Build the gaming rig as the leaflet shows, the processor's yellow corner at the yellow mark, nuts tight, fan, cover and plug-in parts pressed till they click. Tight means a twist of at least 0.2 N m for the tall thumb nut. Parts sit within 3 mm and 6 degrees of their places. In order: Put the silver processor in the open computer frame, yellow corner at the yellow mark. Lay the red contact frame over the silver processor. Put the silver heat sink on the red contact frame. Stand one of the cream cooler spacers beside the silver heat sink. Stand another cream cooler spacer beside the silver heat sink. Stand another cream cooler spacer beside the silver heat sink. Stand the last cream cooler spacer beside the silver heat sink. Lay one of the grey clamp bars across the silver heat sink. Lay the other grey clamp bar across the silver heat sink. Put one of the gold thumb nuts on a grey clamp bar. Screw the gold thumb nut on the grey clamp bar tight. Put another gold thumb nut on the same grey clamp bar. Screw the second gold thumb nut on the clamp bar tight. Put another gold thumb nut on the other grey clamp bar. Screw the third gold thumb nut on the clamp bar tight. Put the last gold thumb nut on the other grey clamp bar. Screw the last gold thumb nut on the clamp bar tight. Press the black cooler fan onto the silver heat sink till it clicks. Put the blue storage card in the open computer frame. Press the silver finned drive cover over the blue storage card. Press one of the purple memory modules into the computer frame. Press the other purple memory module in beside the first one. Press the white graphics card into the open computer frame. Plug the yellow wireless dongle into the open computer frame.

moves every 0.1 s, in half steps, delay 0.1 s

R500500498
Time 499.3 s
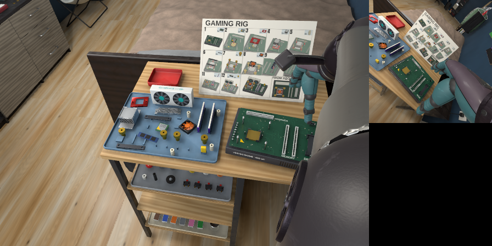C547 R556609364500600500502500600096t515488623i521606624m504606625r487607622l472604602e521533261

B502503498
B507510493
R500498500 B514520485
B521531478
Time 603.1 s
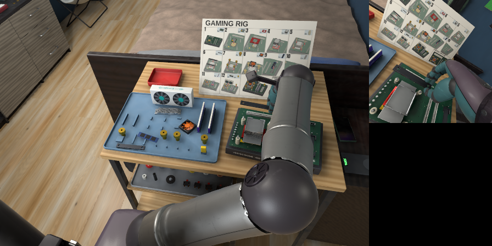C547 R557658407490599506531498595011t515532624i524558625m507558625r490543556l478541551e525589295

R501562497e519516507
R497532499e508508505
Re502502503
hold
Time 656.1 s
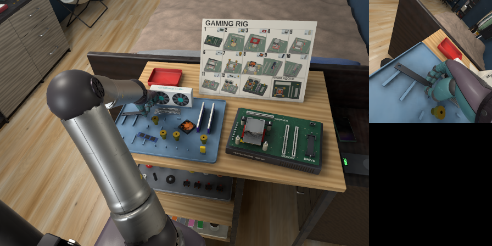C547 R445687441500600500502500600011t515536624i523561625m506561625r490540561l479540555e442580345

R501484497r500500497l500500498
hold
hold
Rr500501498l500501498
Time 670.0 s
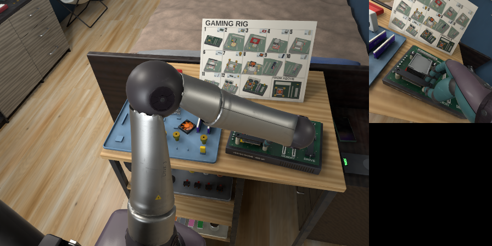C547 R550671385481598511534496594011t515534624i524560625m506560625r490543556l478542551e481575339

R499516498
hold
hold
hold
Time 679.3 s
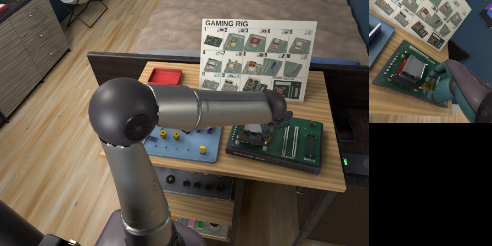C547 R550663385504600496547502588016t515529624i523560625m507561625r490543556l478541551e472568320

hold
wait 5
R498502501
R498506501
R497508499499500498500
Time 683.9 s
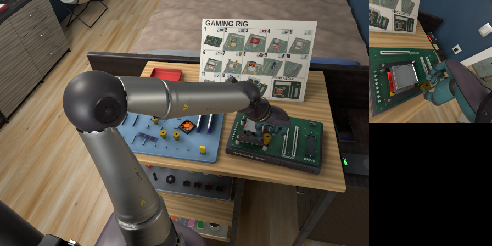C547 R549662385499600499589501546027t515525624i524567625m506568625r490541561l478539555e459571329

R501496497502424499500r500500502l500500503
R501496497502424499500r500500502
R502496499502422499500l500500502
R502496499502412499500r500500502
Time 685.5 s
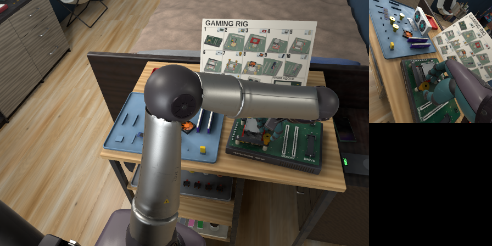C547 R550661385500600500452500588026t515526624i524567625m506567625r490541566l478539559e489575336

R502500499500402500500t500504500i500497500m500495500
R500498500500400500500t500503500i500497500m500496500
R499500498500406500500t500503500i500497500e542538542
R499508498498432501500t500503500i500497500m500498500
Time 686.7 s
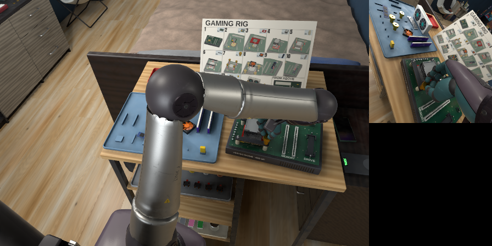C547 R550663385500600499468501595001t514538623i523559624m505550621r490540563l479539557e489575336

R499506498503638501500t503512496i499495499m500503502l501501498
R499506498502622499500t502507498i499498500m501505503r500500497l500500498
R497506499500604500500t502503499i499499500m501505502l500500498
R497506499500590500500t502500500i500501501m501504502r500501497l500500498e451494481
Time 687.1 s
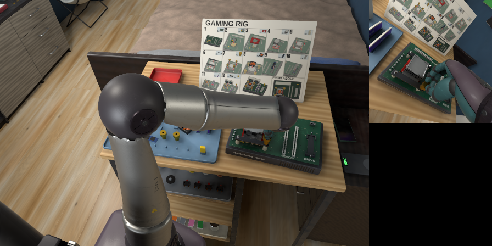C547 R550663385500600500542500591002t514539623i523559624m506553623r490540560l479540554e474569324

R499508498500582500500t502499500m500504501l500501498
R497508499500582500500t502497501i500502501m500504502r500502499l500501500
R499508498500584500500t501497501r500501501l500500501
R499508498500586500500r500500503l500500502e400540612
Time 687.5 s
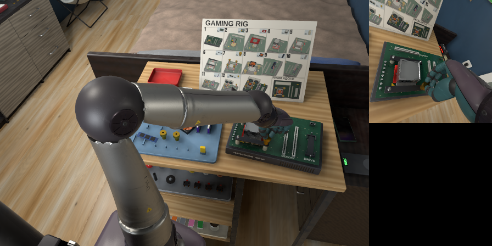C547 R549663385499600500579500561004t515537623i523558624m506555623r490542558l478541553e467569322

R499508498499588498500t500499500e387562637
R499506498499600498500r500500501e386588656
R499506498498614501500
R500506500500630500500t501500500m500502501
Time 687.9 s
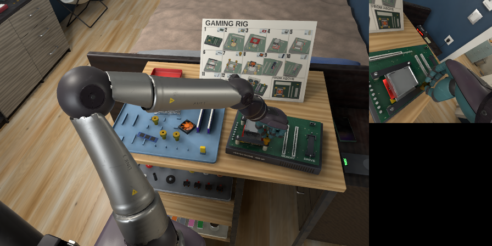C547 R549663385500600500599500513005t515537623i523559624m506555623r490542560l478541554e450577342

R502506499500642500500t500502500i500501500m500501501r500500499l501500499
R502508499500650500500t500497501i501501501m500505502r500499506l501498505
R502508499500654500500m500506502
R501508497501654502500m500506503
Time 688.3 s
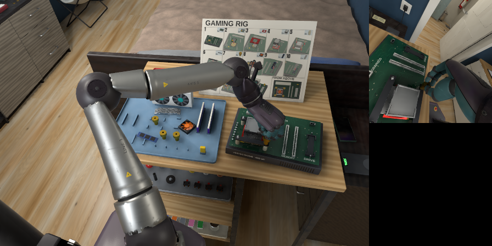C547 R550663385500600500578500438007t515536623i524560625m506557623r490541563l479539557e441600369

R501508497501654502500t500498501m501506503
R500508496501624502500
R500508496499576503500m501506504
hold
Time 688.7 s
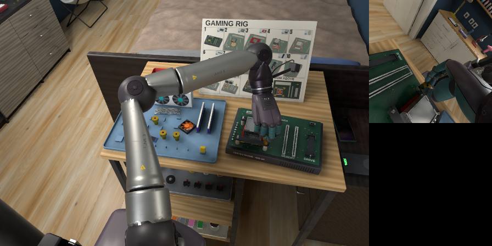C547 R550663385501600500510500400011t515533624i524560625m507558623r490541566l479539559e459615384

R499508498501510502500m500507505
Rm500508505
Rt500501500m500509505
R499506498
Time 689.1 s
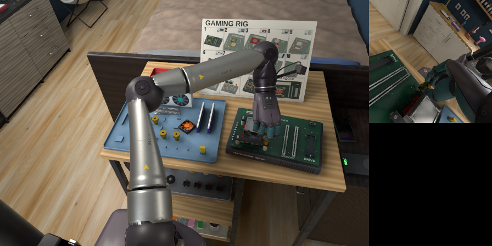C547 R550663385500600499502499400010t515533625i524560625m506557624r490541566l479539559e463617385

R499498498m500510505
R498492497502490499500
R498492497502448499500m500510505
R498494497502400499500m500509504e403456461
R498498497502372499500m500502500
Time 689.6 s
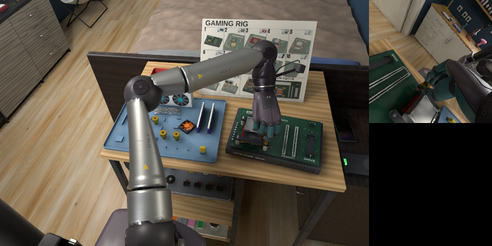C547 R550662385500600499509499400013t515534625i524560625m506564628r490541566l479539559e461615384

R498498497502402499500m500494497
R501498497501446497500m500493496
hold
R502500499m500498499
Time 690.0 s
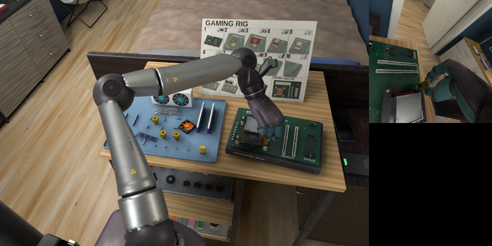C547 R549662385499600500562501422012t515534625i524560625m506562626r490541566l479539559e447607376

hold
hold
R501498495500478500500
R503498493500450500500
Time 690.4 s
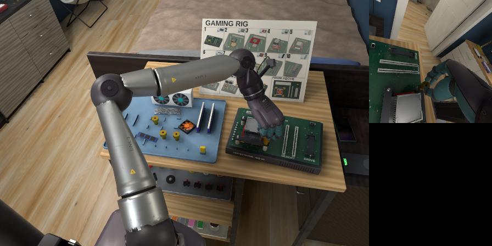C547 R549662385500600500564500423011t515534625i524560625m506560625r490541566l479539559e446606376

R502496492501410502500
R500498493501380502500
R500498496500366500500
R500500496501366497500
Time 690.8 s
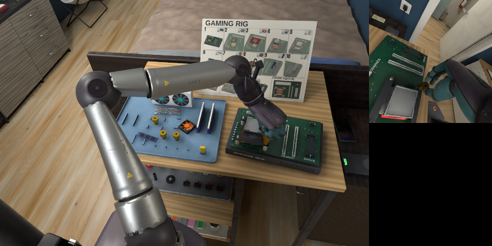C547 R550662384499600500589501455011t515534625i524560625m506560625r490541566l479539559e442595365

R501502497501378497500
R501502497502394499500
R502500499502406499500
R502498499502414499500e595456383
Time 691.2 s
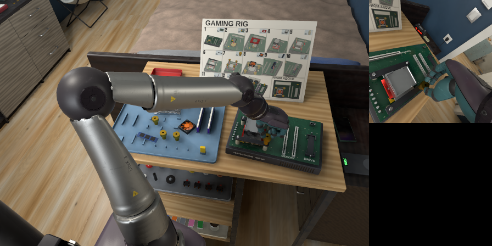C547 R550662384499600499597501526011t515534625i524560625m506560625r490541566l479539559e453574337

R501496497502418499500
R501494497502422499500
R501494497502424499500
R501494497503422501500
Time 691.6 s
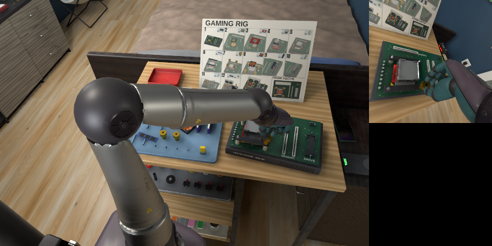C547 R550662384499600499573501568011t515534625i524560625m506560625r490541566l479539559e467569320

R502496499503412501500
R502498499503402501500
R503500501503390501500e562522570
R502500499503374501500
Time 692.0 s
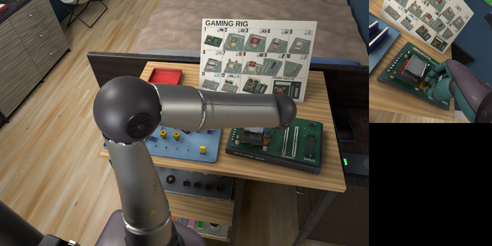C547 R550662384500600499533501595011t515534625i524560625m506560625r490541566l479539559e474569323

R502500499503360501500
R502500499501350502500
R501500497501348502500
R501502497499348503500
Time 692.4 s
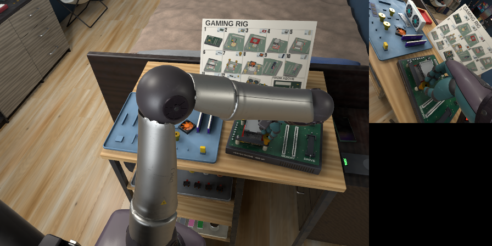C547 R550662384501600500458500591011t515534625i524560625m506560625r490541566l479539559e488575336

R500504496499362503500
R500512496497406502500
R500516496497466502500
R498514497498544501500
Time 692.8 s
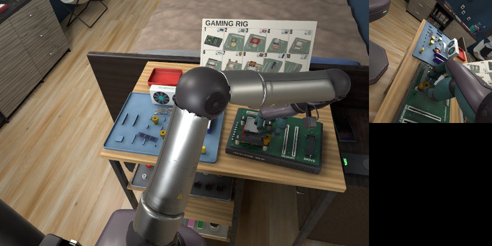C547 R550662384500600501406500534011t515534625i524560625m506560625r490541566l479539559e501584344

R498508497498602501500
R500506496497638499500e429450452
R501506497498650501500e407448451
R501506497498654501500
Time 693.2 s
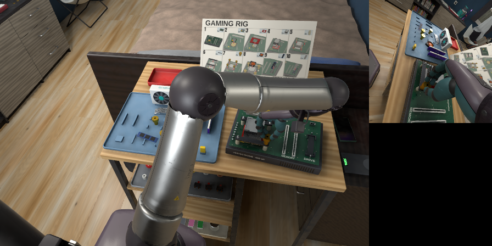C547 R550663384500600500426500567011t515534625i524560625m506559624r490541566l479539559e497580340

R500506496500654500500m500502502
R500506496500644500500i499500500
R499506494500634500500m500504503
R500506496500618500500
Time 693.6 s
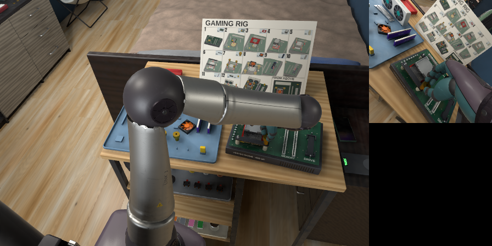C547 R550663384500600500503500600010t515534625i524560625m506558624r490541566l479539559e480571329

R500508496500602500500m500504503e445488463
R501508497500590500500i500499500m500504503
R501508497498584501500m500505504
R501510497498584501500e435514554
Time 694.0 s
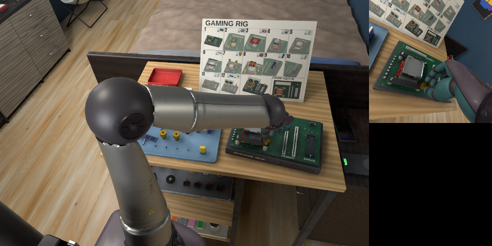C547 R549663384500600500561500579010t515534625i523560626m506558624r490541566l479539559e470569321

R501510497498586501500m500506504e410530595
R500508496499588498500m500508504e394550623
R500508496499594498500e389572640
R500508496498606501500m500510505e391602660
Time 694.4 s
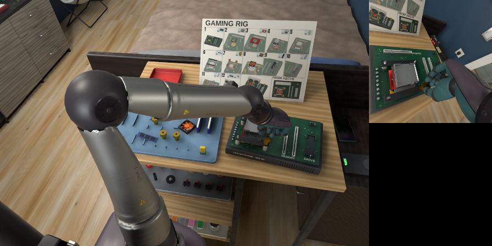C547 R550663385499600500591500542009t515534625i523559625m506556624r490541566l479539559e457572333

R501508495498620501500m500510505e410632675
R501508495498636501500i501501500m500511505
R501508495500646500500
R501508495500652500500m500511505
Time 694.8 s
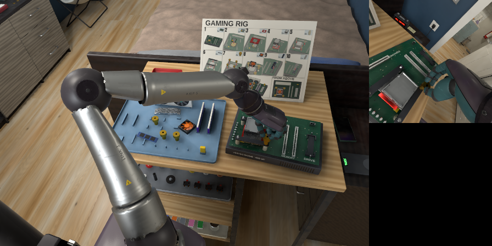C547 R550663385500600500598500479010t515534625i524559625m506557624r490541566l479539559e441591359

R501508495500654500500m500511505
R501508495498656501500i499500500m501512505
R500510496498648501500
R500510496498606501500
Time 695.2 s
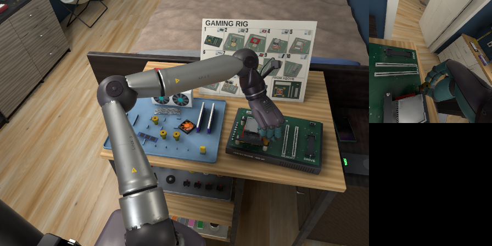C547 R550663385500600501546500411010t515534625i524560625m506558625r490541566l479539559e450612380

Rm500512505
R498508497501520502500m500513505
hold
hold
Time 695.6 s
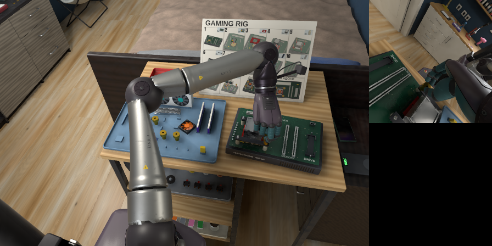C547 R550663385500600499502499400010t515534625i523560625m506558625r490541566l479539559e463618385

Rm500514505
R497504499
R497496499t500500499
R496492498500474500500m500514505e471494494
R498492497502428499500e426476479
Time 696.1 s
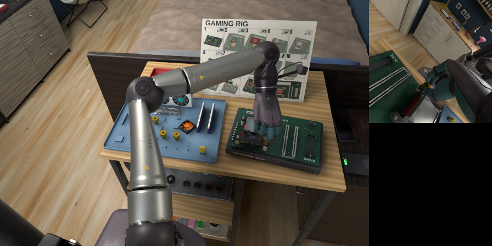C547 R550663385499600500502500400011t515534624i523560625m506561625r490541566l479539559e463617385

R498492497502382499500m500493498
R498494497501358497500t500500501m500489496
R498496497501350497500m500490496
R498498497501348497500m500495498
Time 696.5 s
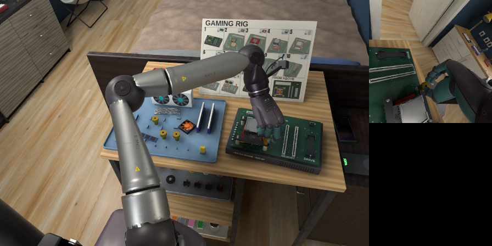C547 R550662385499600501552501415014t515534624i523560625m506565627r490541566l479539559e449610379

R500498496501352497500
R501500497501362497500
R501500497502372496500
R501500497502388496500
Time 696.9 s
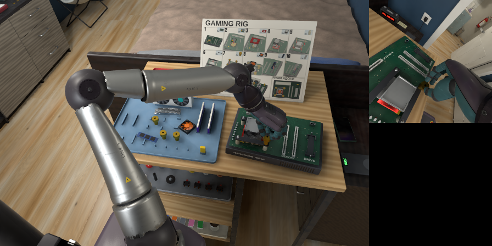C547 R549662384498600500599502483011t515534625i523560625m506560625r490541566l479539559e442588357

R501500497502400496500
R501498497501410497500
R501498497502416499500e592462390
R501494497502420499500
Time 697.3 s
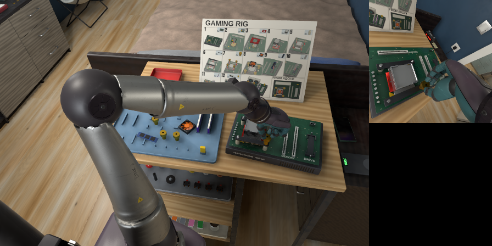C547 R549663384499600499590501544011t515534625i523560625m506560625r490541566l479539559e458571330

R501494497502422499500
R502494499502422499500
R502496499502414499500
R502498499503404501500
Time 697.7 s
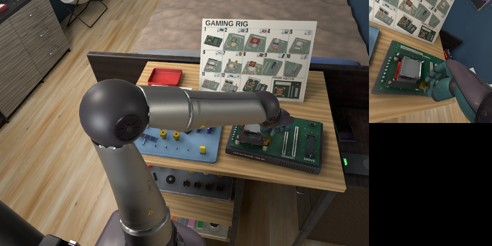C547 R550662384499600499562501579011t515534625i523560625m506560625r490541566l479539559e469569320

R502498499503394501500
R502498499503378501500e574528579
R502500499503364501500
R502502499501352502500
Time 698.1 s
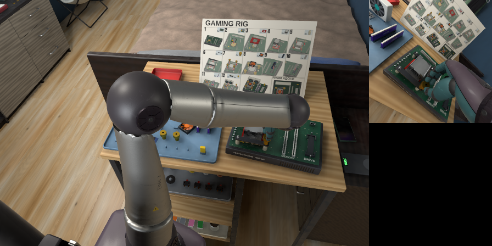C547 R550662384500600499508501600011t515534625i523560625m506560625r490541566l479539559e478571328

R502502499501348502500
R501502497499346503500
R501502497499350503500
R500508496498388501500
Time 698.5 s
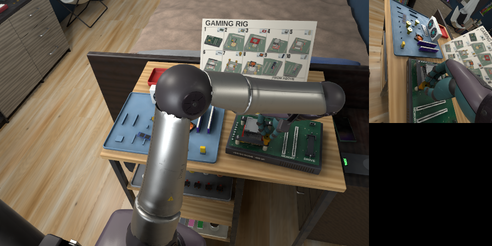C547 R550662385501600501429500571011t515534625i523560625m506560625r490541566l479539559e494579341

R500516496
R499516494498516501500
R498510497498580501500
R500508496498628501500
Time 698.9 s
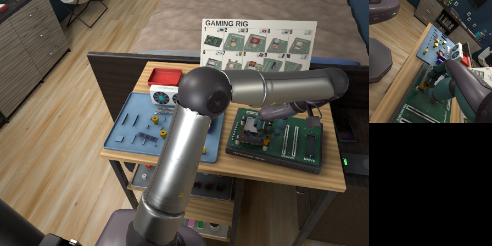C547 R550663385500600501405500532011t515534625i523560625m506559624r490541566l479539559e501584345

R500508496497648502500e417448452
R500506496498654501500e401448448
R500506496498654501500m500502502
R501506495498648501500t500500499
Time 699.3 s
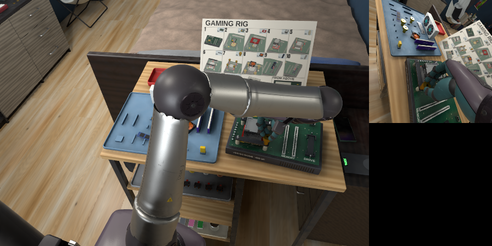C547 R550663385500600500454500589010t515534625i523560625m506558624r490541566l479539559e490576337

R500508493498638501500m500503503
R500508493500626500500m500503503
R499508494500610500500
R500508496500596500500m500504503e449494477
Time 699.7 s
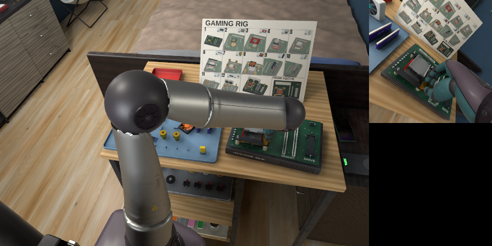C547 R550663384499600500532501595010t515534624i523560625m506558624r490541566l479539559e474570325

R501510497498586501500t500500501e448502511
R501510497498586501500m500505503e433514548
R501510497498588501500i501499500e410530590
R501510497499590498500m500507504e392550622
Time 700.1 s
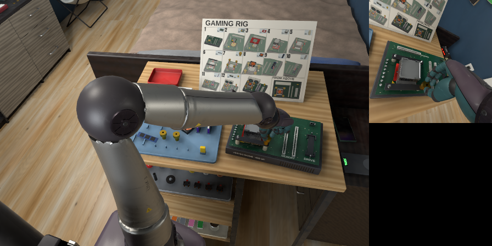C547 R550663384499600500576501565010t515534625i523560625m506557624r490541566l479539559e466569324

R498508497499594498500e390566635
R498508497497606499500t500500499m500509505e397590647
R500508496498618501500i500501500
R502508496498632501500m500510505
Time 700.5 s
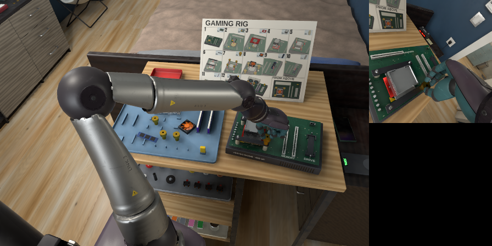C547 R550663385500600500598500518010t515534625i524559625m506557624r490541566l479539559e448578344

R502508496500644500500
R502508496500650500500m501511505
R500508496498654501500
R500510496498654501500m501511505
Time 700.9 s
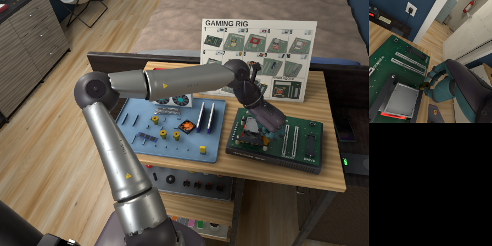C547 R550663385500600501582501443010t515534624i524560625m506558624r490541566l479539559e442602371

R500510496498652501500m500511505
R500510496498616501500m500512505
hold
R497508499501526502500m500513506
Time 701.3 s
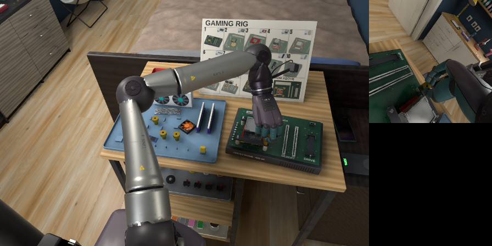C547 R550663385500600500513500401010t515534624i524560625m506558624r490541566l479539559e460616384

R497508499t500500501
Rm500514506
hold
R496506498
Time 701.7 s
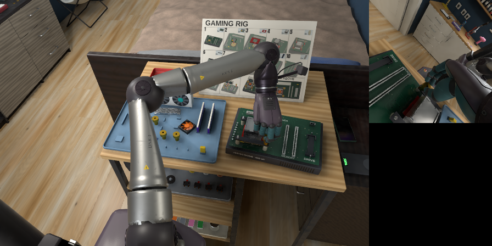C547 R550663385499600500502500400010t515534625i524560625m506558625r490541566l479539559e464617385

R496498498m500514506e495508503
R496492498499482498500
R498494497501438497500m501514505
R498494497501390497500m500500499
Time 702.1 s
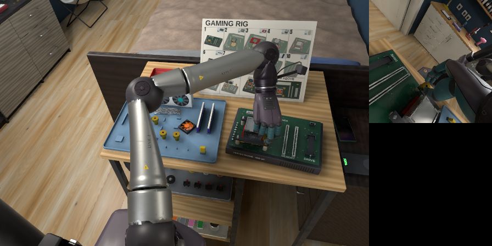C547 R550663385499600500506500400016t515534625i524560625m506570630r490541566l479539559e463617385

R498494497502360499500m500490496
R498496497499350498500m500489496
R499496498501348497500m500493497e421386382
R499498498501352497500
